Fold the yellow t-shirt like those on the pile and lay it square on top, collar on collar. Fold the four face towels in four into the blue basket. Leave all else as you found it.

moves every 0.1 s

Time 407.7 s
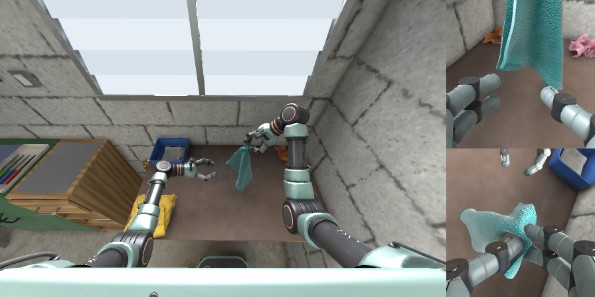C549 R530625360449585513456461581000t500493642i512510645m488509644e559615283 L487663355592531523524501403040t500529646i512472647m488472647e435625263 E500550

R500501499500495500500 L511500505500499493500
L504499501
hold
hold
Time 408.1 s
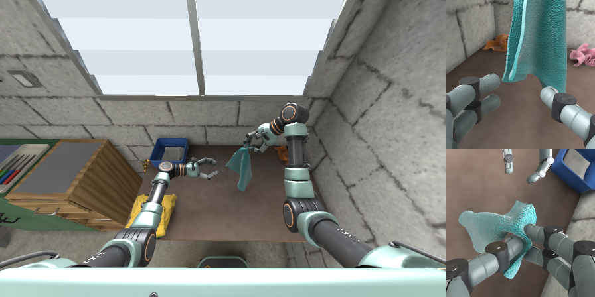C549 R530625359448585511454461580000t500493642i512510645m488509644e560614283 L489663356593527524524500403040t500529646i512472647m488472647e436625265 E500550

hold
hold
hold
hold
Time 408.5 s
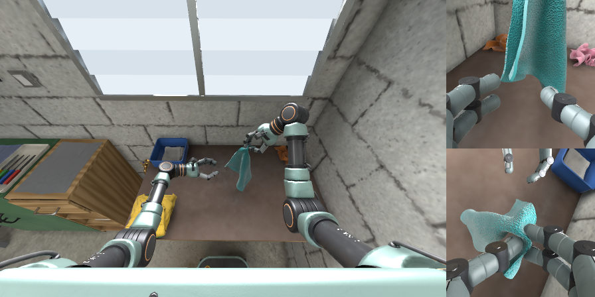C549 R530625360448585511454461580000t500493642i512510645m488509644e560614283 L489663356593528524524500403040t500529646i512472647m488472647e436625265 E500550

hold
hold
hold
hold
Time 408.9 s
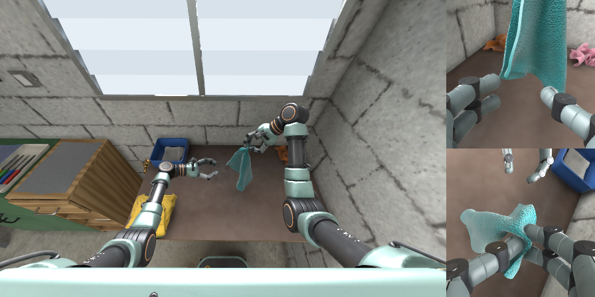C549 R530625360448585511454461580000t500493642i512510645m488509644e560614283 L489663356593528524524500403040t500529646i512472647m488472647e436625265 E500550

hold
hold
hold
hold
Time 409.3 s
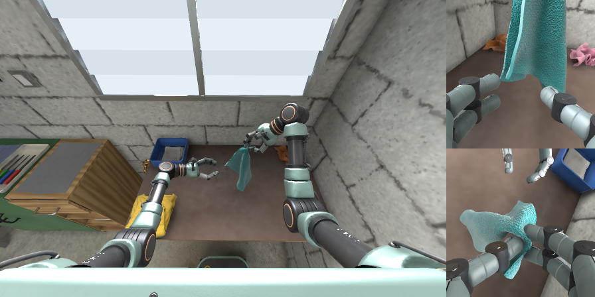C549 R530625360448585511454461580000t500493642i512510645m488509644e560614283 L489663356593528524524500403040t500529646i512472647m488472647e436625265 E500550

hold
hold
hold
hold
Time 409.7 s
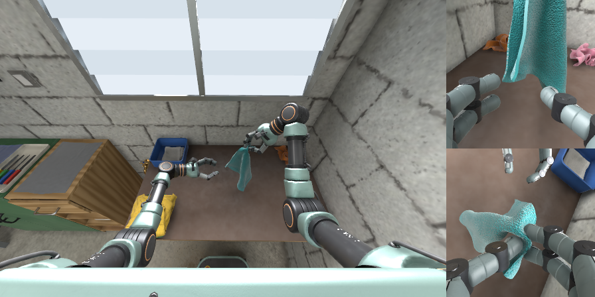C549 R530625360448585511454461580000t500493642i512510645m488509644e560614283 L489663356593528524524500403040t500529646i512472647m488472647e436625265 E500550

hold
hold
hold
hold
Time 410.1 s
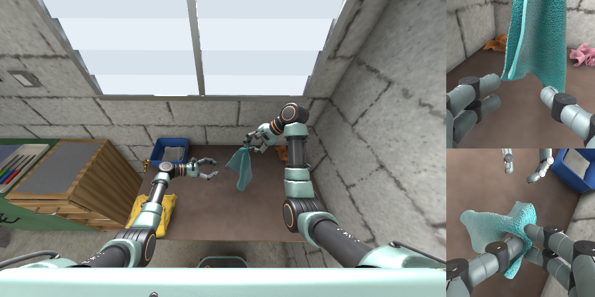C549 R530625360448585511454461580000t500493642i512510645m488509644e560614283 L489663356593528524524500403040t500529646i512472647m488472647e436625265 E500550

hold
hold
hold
hold
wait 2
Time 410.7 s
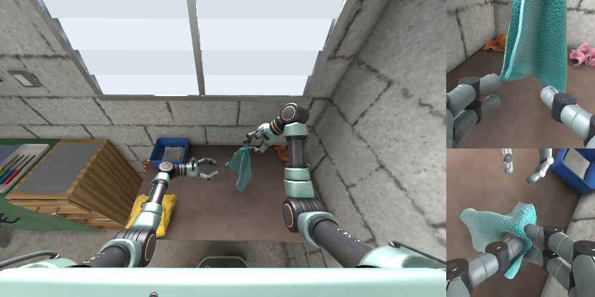C549 R530625360448585511454461580000t500493642i512510645m488509644e560614283 L489663356593528524524500403040t500529646i512472647m488472647e436625265 E500550

hold
hold
hold
hold
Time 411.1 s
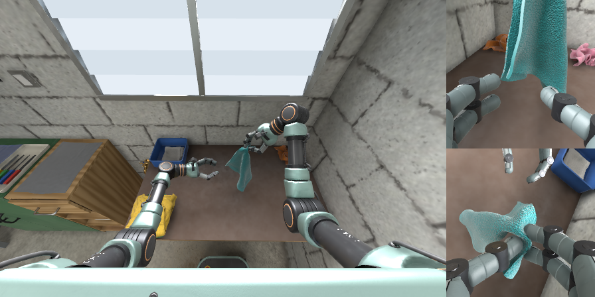C549 R530625360448585511454461580000t500493642i512510645m488509644e560614283 L489663356593528524524500403040t500529646i512472647m488472647e436625265 E500550

hold
hold
hold
hold
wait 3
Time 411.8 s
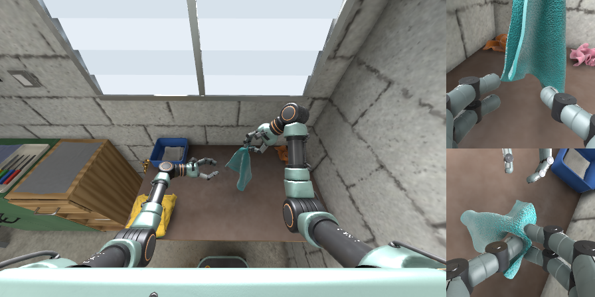C549 R530625360448585511454461580000t500493642i512510645m488509644e560614283 L489663356593528524524500403040t500529646i512472647m488472647e436625265 E500550

hold
hold
hold
hold
hold
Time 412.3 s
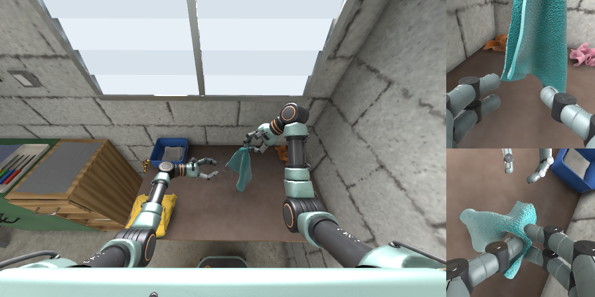C549 R530625360448585511454461580000t500493642i512510645m488509644e560614283 L489663356593528524524500403040t500529646i512472647m488472647e436625265 E500550

hold
hold
hold
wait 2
L508502506499501502500
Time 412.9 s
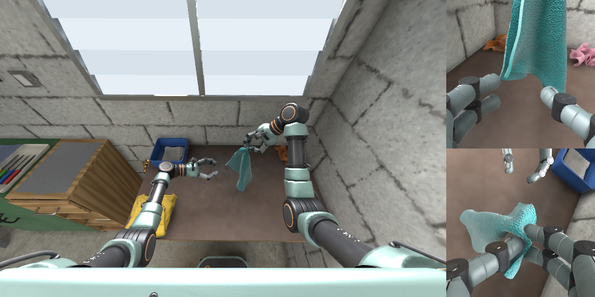C549 R530625360448585511454461580000t500493642i512510645m488509644e560614283 L489663356593528524524500403040t500529646i512472647m488472647e436625265 E500550

L516506514499502504500
L521507519499503505500
L520507518499503505500
L517504510
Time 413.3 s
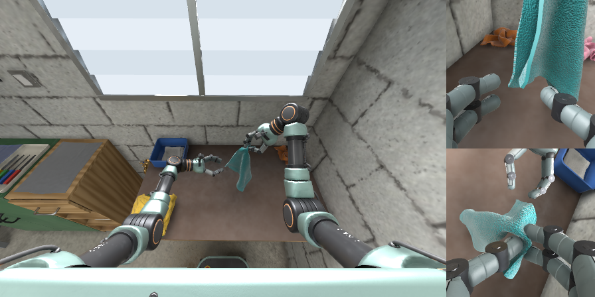C549 R530625360448585511454461580000t500493642i512510645m488509644e560614283 L496666363592533519521500402040t500529646i512472647m488472647e441620276 E500550

L515502502500501501500
L513502497
L513501498
L513502498
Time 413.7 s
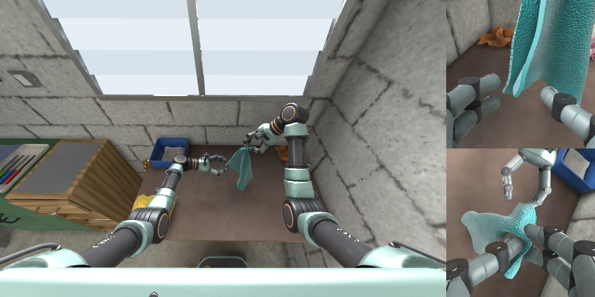C549 R530625359448585511454461580000t500493642i512510645m488509644e560614283 L502667364592534519520500402040t500529646i512472647m488472647e445618278 E500550

L514502499
L514502499
L512501499
L507500499
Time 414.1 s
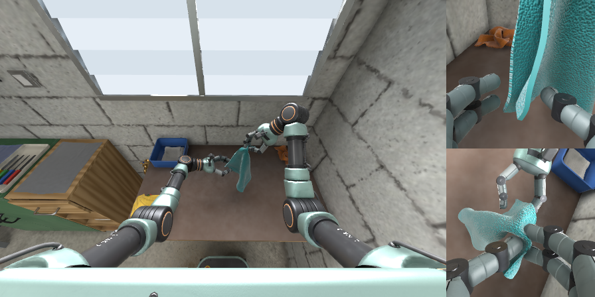C549 R530625359448585511454461580000t500493642i512510645m488509644e559614283 L508669363592534519520500402040t500529646i512472647m488472647e448617279 E500550

hold
hold
hold
L500499498
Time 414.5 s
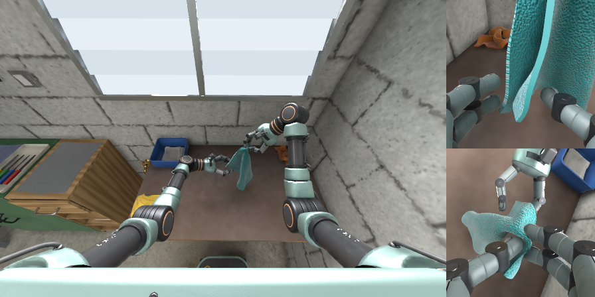C549 R530625359448585511454461580000t500493642i512510645m488509644e560614283 L509669364592534519520500402040t500529646i512472647m488472647e448617279 E500550

hold
hold
hold
hold
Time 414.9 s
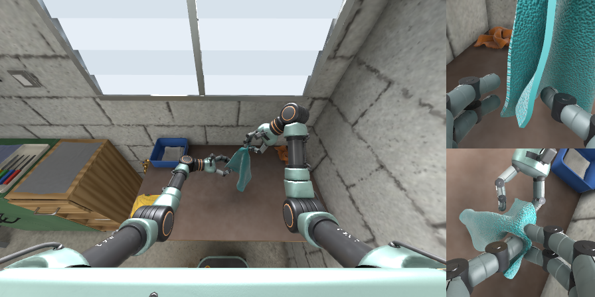C549 R530625359448585511454461580000t500493642i512510645m488509644e560614283 L509669363592534519520500402040t500529646i512472647m488472647e448617279 E500550

hold
hold
hold
hold
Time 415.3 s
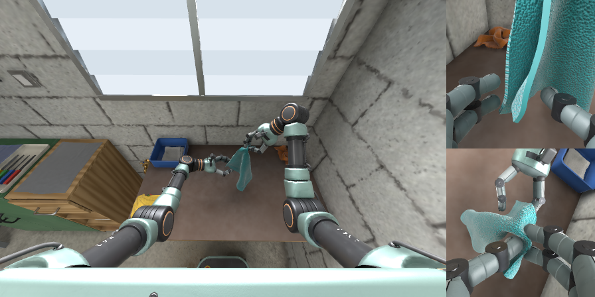C549 R530625359448585511454461580000t500493642i512510645m488509644e560614283 L509669363592534519520500402040t500529646i512472647m488472647e448617279 E500550

hold
hold
hold
hold
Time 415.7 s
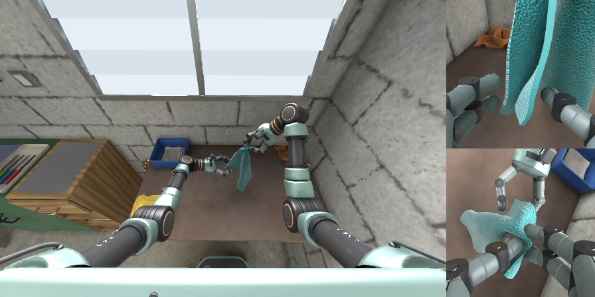C549 R530625359448585511454461580000t500493642i512510645m488509644e560614283 L509669363592534519520500402040t500529646i512472647m488472647e448617279 E500550

hold
hold
hold
hold
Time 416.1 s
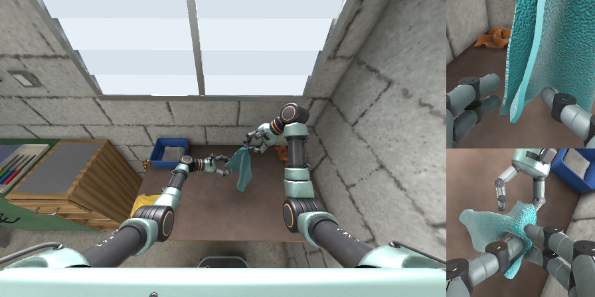C549 R530625359448585511454461580000t500493642i512510645m488509644e560614283 L509669363592534519520500402040t500529646i512472647m488472647e448617279 E500550

Lt500495500i500505500m500505500
Lt500494500
Li500505500m500506500
Lt500494500i500505500m500506500
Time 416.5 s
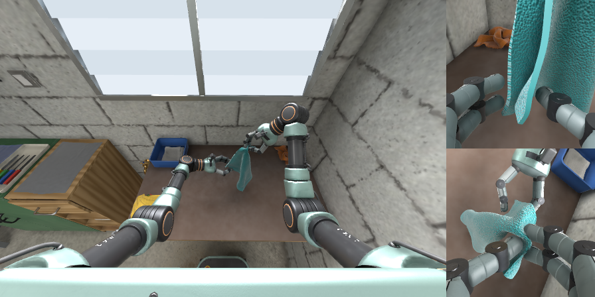C549 R530625359448585511454461580000t500493642i512510645m488509644e560614283 L509669363592534519520500402029t500523646i512477647m488477647e448617279 E500550

Lt500494500i500505500m500506500
Lt500494500i500505500m500506500
Lt500494500i500505500m500506500
Lt500494500i500505500m500506500
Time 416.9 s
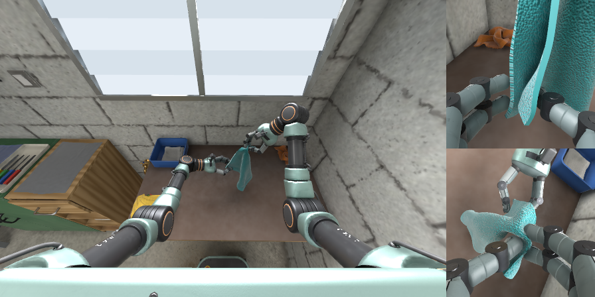C549 R530625359448585511454461580000t500493642i512510645m488509644e560614283 L509669363592534519520500402016t500516646i512482647m488484647e448617279 E500550

Lt500494500i500505500m500506500
Lt500494500i500505500m500506500
Lt500494500i500505500m500506500
Lt500494500i500506500m500506500
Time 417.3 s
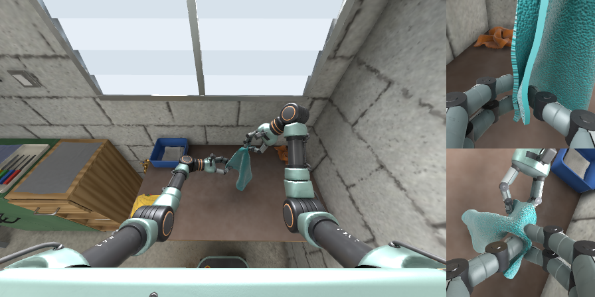C549 R530625359448585511454461580000t500493642i512510645m488509644e560614283 L509669363592534519520500402004t500510646i512487647m488490647e448617279 E500550

Lt500494500i500506500m500506500
Lt500493499i500506499m500507499
Lt500497499i500507500m500508499
Li500507499m500507498
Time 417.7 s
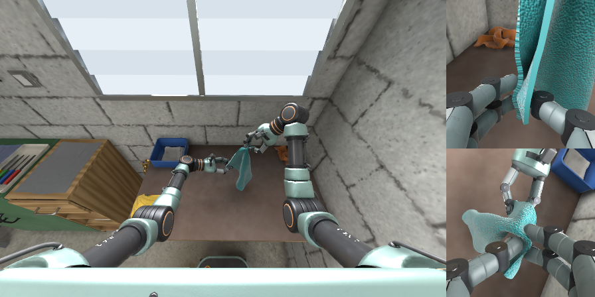C549 R530625359448585511454461580000t500493642i512510645m488509644e560614283 L509669363592534519520500402001t500510647i512491648m488491649e448617279 E500550

Li500508499m500504498
Lt500495498m500505498
Lt500483492i500512494m500514494
Lt500472484i500520489m500523489
Lt500464476i500527483m500529483
hold
Li500526485
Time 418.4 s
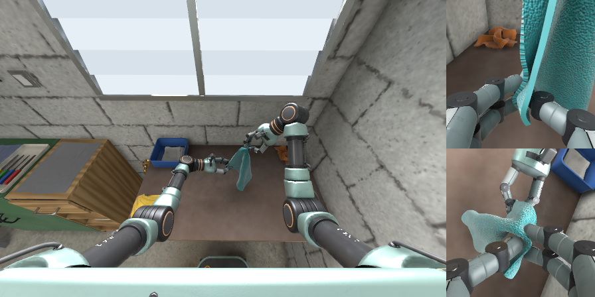C549 R530625359448585511454461580000t500493642i512510645m488509644e560614283 L509669363592534519520500402000t500508646i512494647m488495647e448617279 E500550

Lt500467478i500525485
hold
hold
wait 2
L499498498
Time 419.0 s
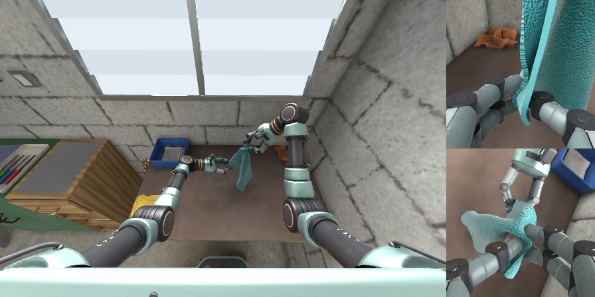C549 R530625359448585511454461580000t500493642i512510645m488509644e560614283 L509669363592534519520500402000t500508646i512494647m488495647e448617279 E500550

hold
hold
L499499499
hold
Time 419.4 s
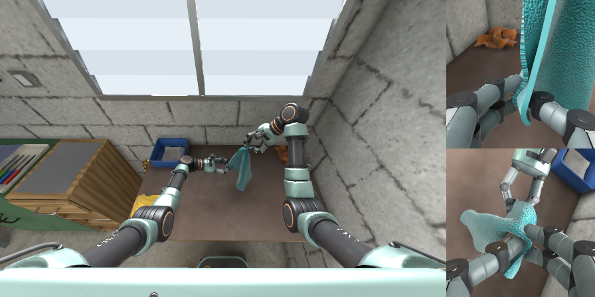C549 R530625359448585511454461580000t500493642i512510645m488509644e560614283 L508669363592534519520500402000t500508646i512494647m488495647e448617279 E500550

Lm500526485
Lt500477485i500516490m500517490
Lt500497495i500499497m500499497
Lt500512499i500486499m500486499
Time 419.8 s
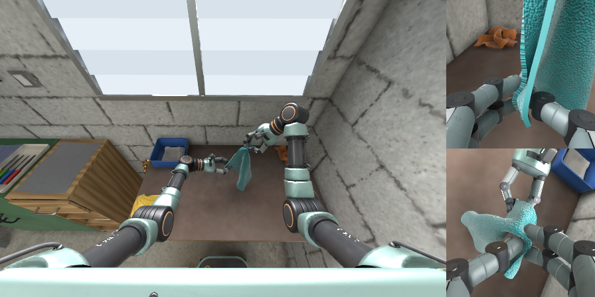C549 R530625359448585511454461580000t500493642i512510645m488509644e560614283 L508669363592534519520500402000t500509645i512493646m488493646e448617279 E500550

Lt500515500i500484500m500484500
Lt500516501i500484501m500484500
Lt500508501i500492501m500492501
Lt500502500i500498500m500498500
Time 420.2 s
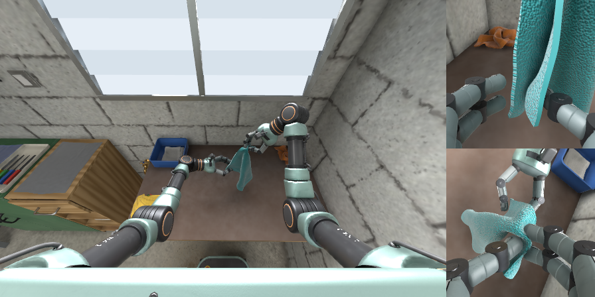C549 R530625359448585511454461580000t500493642i512510645m488509644e560614283 L508669363592534519520500402030t500524645i512477646m488478646e448617279 E500550

Lt500498500i500501500
hold
Lm500501500
hold
